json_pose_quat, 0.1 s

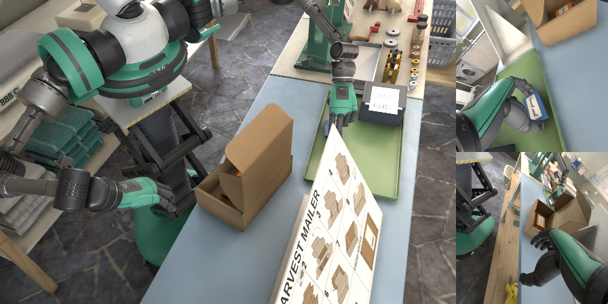R 443 -284 124, -1 0 -100, 3 100 0, 70, tips 15 4 124, 21 90 125, 4 89 125, -13 90 122, -28 92 108. L 529 305 18, 0 0 -100, -63 78 0, 65, tips 15 -7 124, 24 -86 125, 6 -86 125, -10 -41 61, -21 -40 55. Base. Camera 938 -422 784, -54 42 -73, 68 72 -9
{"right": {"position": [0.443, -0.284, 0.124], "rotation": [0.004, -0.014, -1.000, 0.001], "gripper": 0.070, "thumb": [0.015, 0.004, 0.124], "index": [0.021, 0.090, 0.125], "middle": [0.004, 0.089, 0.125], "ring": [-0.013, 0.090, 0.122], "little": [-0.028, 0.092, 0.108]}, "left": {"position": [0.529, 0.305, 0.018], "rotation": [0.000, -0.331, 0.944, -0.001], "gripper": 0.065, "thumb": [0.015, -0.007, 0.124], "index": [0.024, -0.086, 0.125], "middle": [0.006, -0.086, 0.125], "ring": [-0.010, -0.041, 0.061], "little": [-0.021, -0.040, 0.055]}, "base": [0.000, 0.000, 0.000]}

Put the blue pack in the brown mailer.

{"right": {"thumb": [0.015, 0.005, 0.124]}, "left": {"position": [0.528, 0.305, 0.022], "rotation": [-0.001, -0.331, 0.943, -0.001], "gripper": 0.050, "thumb": [0.016, -0.026, 0.123], "index": [0.023, -0.076, 0.125], "middle": [0.006, -0.077, 0.124], "ring": [-0.010, -0.041, 0.059], "little": [-0.021, -0.041, 0.053]}}
